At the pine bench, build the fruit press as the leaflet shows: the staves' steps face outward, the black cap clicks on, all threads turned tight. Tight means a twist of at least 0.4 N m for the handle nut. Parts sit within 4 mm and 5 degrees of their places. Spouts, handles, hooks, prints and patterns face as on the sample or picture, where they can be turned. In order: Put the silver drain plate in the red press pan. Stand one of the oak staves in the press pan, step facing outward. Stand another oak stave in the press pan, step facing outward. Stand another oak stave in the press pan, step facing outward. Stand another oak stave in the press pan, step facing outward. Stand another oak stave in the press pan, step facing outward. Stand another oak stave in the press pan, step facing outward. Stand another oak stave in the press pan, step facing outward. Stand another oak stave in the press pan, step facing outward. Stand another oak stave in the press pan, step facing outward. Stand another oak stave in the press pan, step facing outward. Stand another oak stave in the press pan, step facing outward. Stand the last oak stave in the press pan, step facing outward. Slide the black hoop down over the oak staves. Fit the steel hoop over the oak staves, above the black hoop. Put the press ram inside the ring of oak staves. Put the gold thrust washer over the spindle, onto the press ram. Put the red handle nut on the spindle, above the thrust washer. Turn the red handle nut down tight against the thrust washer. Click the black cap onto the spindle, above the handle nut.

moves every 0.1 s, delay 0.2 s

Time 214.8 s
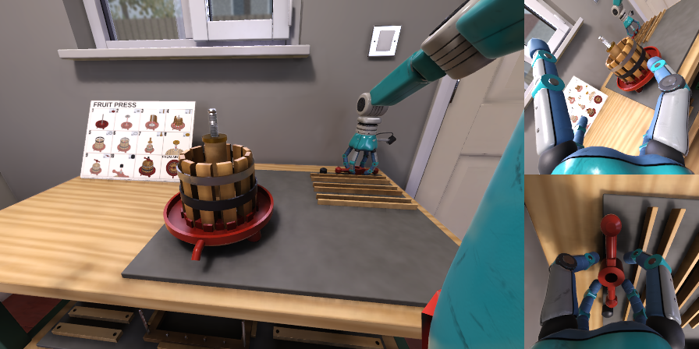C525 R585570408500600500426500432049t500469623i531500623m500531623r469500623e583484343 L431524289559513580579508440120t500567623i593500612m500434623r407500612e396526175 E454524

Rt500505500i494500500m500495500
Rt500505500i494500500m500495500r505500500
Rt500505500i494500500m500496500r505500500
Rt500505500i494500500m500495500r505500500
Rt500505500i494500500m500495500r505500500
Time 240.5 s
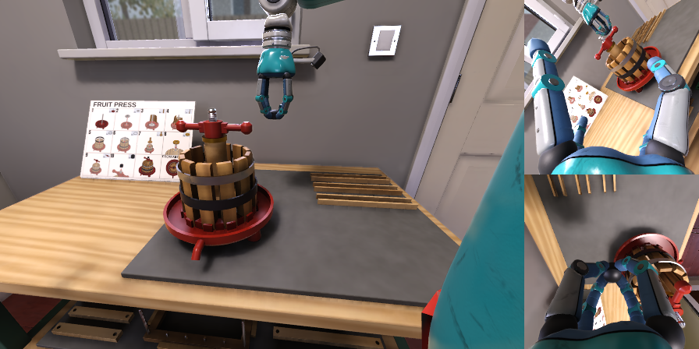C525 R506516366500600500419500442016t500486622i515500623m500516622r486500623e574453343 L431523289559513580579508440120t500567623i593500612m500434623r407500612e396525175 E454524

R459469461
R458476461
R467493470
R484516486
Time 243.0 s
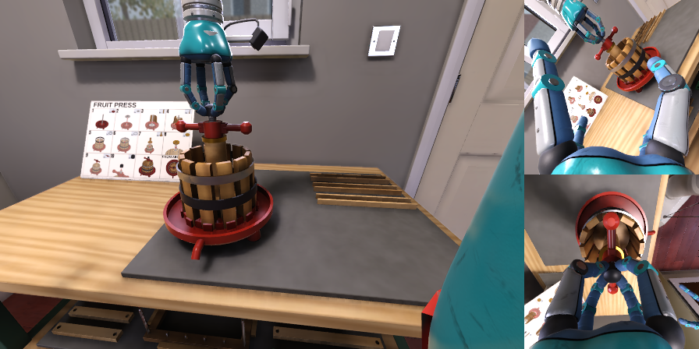C525 R478513343499600500419499442015t500486622i515500622m500515622r486500622e550450345 L431523289559513580579508440120t500567623i593500612m500434623r407500612e396525176 E454524

R501495500
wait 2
Rt500522485i468500476m500468476r532500475
Rt500508496i487500494m500487494r513500494
Rt500499500i501500500m500501500r499500500
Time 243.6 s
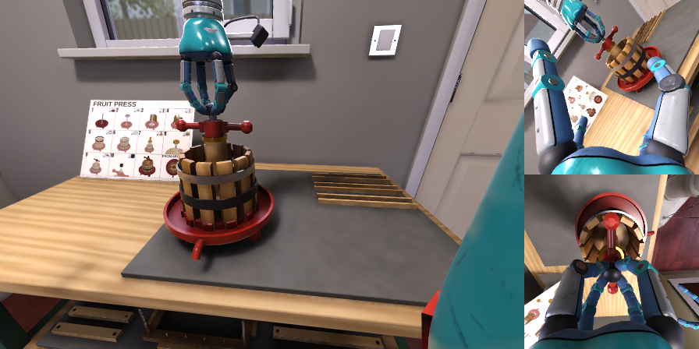C525 R478512343500600499419500442016t500486622i516500622m500515622r486500622e550450344 L431523289559513580579508440120t500567623i593500612m500434623r407500612e396525175 E454524

Rt500498500i502500500m500502500r498500500
Rt500497499i502500499m500502499r497500499
Rt500497499i503500499m500503499r497500499
Rt500487500i511500499m500511499r486500499
Rt500489501i512500500m500512500r488500501
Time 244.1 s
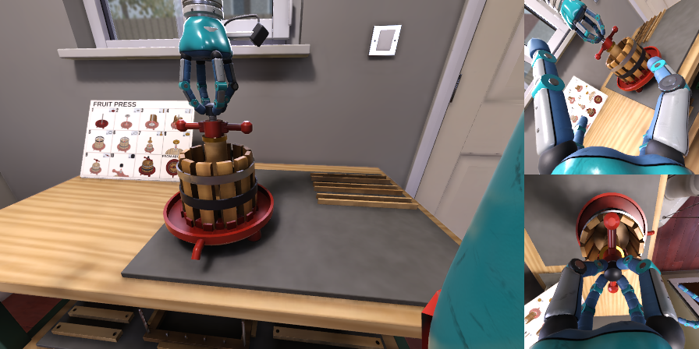C525 R478512343500600500419500442022t500483622i519500623m500519623r483500623e551450344 L431523289559513580579508440120t500567623i593500612m500434623r407500612e396525175 E454524

Ri509500501m500509501
Rt500497501i504500501m500503501
R500498499
R501488498i499500500
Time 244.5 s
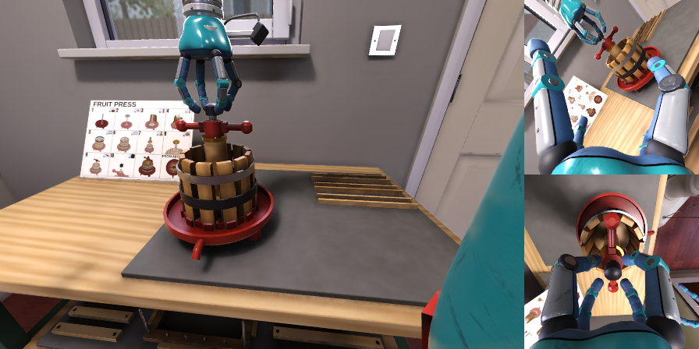C525 R478512343500600500419500442043t500472622i529500623m500529623r472500623e551450344 L431523289559513580579508440120t500567623i593500612m500434623r407500612e396525175 E454524

R504478497
R514478493
R527483487e526489496
R538486482
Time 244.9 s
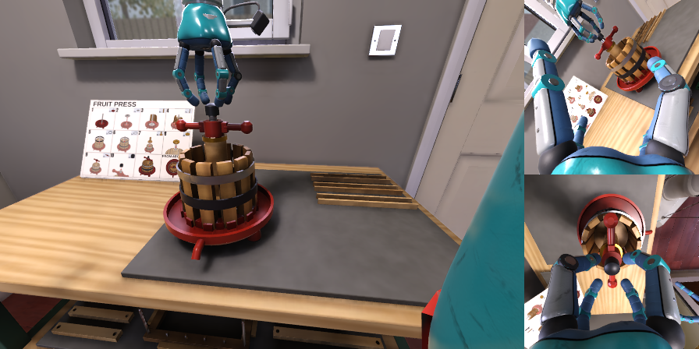C525 R479507342500600500419500442044t500471623i530500623m500529623r471500623e551448344 L431523289559513580579508440120t500567623i593500612m500434623r407500612e396525175 E454524

R544489479
R542491479
R535492483
R520495490
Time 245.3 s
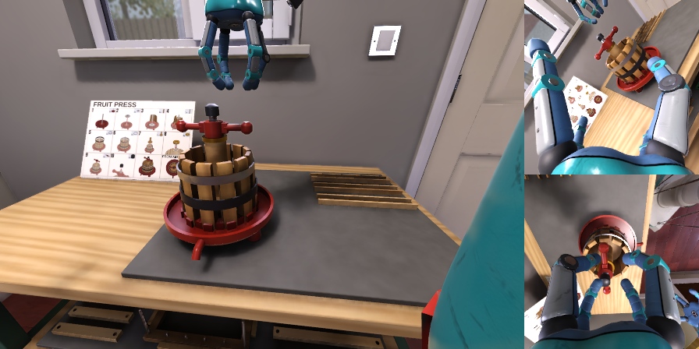C525 R493501336500600500419500442044t500471623i529500623m500529623r471500623e566445341 L431523289559513580579508440120t500567623i593500612m500434623r407500612e396525176 E454524

hold
R500499499500499500500
hold
hold
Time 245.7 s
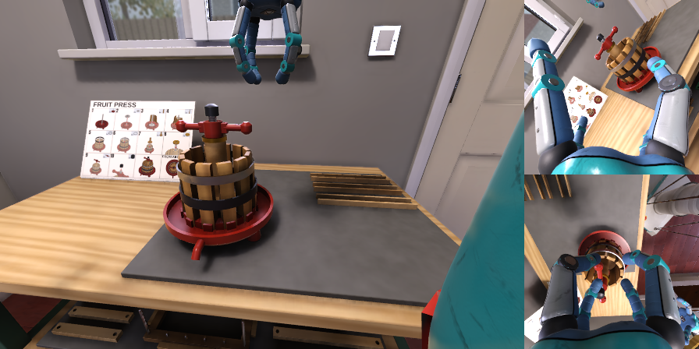C525 R503499331500600500419500442044t500471623i529500623m500529623r471500623e575444339 L431523289559513580579508440120t500567623i593500612m500434623r407500612e396525176 E454524

hold
hold
hold
hold
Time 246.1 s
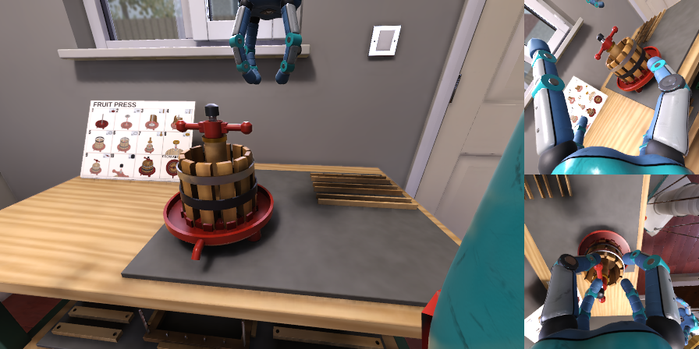C525 R503499331499600500419500441044t500471623i529500623m500529623r471500623e575444339 L431523289559513580579508440120t500567623i593500612m500434623r407500612e396525176 E454524

hold
hold
hold
hold
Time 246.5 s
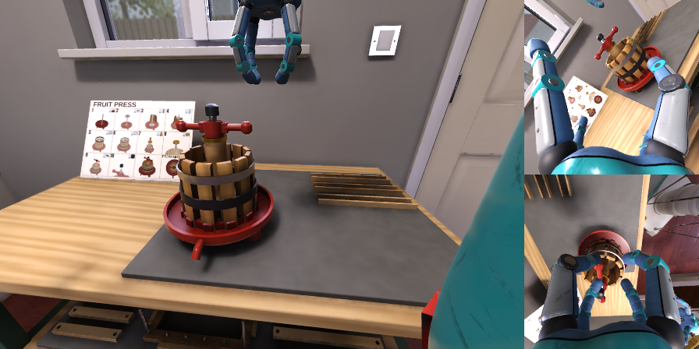C525 R503500331500600500419500441044t500471623i529500623m500529623r471500623e575444339 L431523289559513580579508440120t500567623i593500612m500434623r407500612e396525175 E454524

hold
hold
hold
hold
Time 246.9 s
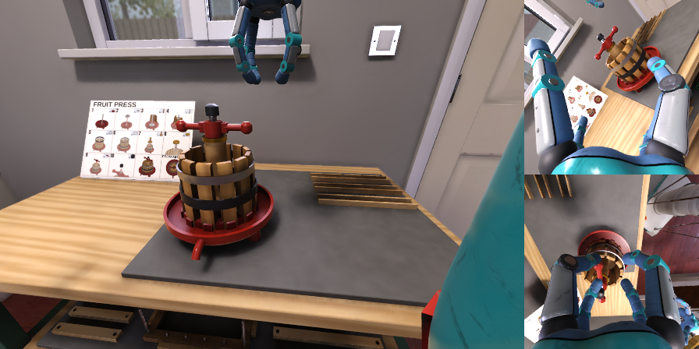C525 R503500331500600500419500441044t500471623i529500623m500529623r471500623e575444339 L431523289559513580579508440120t500567623i593500612m500434623r407500612e396525175 E454524

done
